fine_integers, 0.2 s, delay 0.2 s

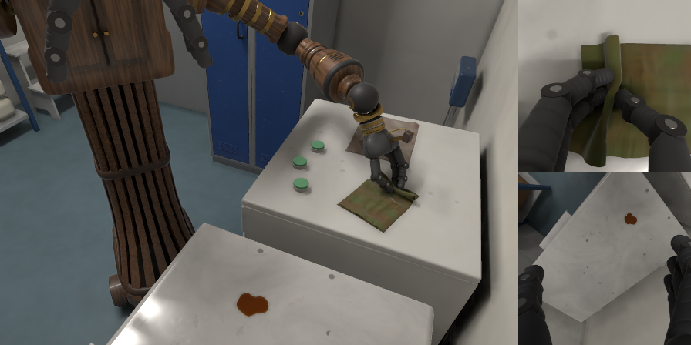R 665 19 483, 0 0 -100, 0 100 0, 126, tips 0 -75 145, 23 74 147, 0 74 147, -23 74 147. L 559 594 18, 57 16 -80, 27 -96 1, 3, tips 0 18 146, 23 -1 147, 0 -3 148, -23 -103 129. Camera 1071 -8 635, -71 31 -63, 40 92 1
66536,1932,48343,-1,-31415,-11,12610,0,-7529,14509,2303,7362,14675,0,7362,14675,-2303,7362,14675,55922,59350,1824,-28827,-4045,-9498,279,0,1787,14580,2303,-74,14690,0,-262,14766,-2303,-10289,12885

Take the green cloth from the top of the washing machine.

66608,2041,48300,0,-31412,2,12610,0,-7528,14510,2303,7360,14675,0,7360,14675,-2303,7360,14675,55982,59099,4014,-28810,-4050,-9414,0,0,1115,14482,2303,-44,14686,0,18,14694,-2303,-10280,12894
